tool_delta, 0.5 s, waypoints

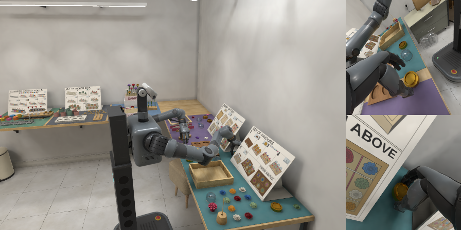R 478 852 1430, 0 100 -1, 100 0 0, 63, tips 17 7 123, 27 86 125, 6 86 125, -13 40 67. L 76 811 1583, 0 100 0, -35 0 94, 68, tips 17 -4 124, 27 -89 124, 6 -89 124, -13 -40 67. Base. Camera 871, 0 35 94, 100 1 0

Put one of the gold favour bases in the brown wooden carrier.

R500501503500500500496t500502500i500499500m500499500r500500500 L500500500500500500501t500500500i500500500m500500500r500500499
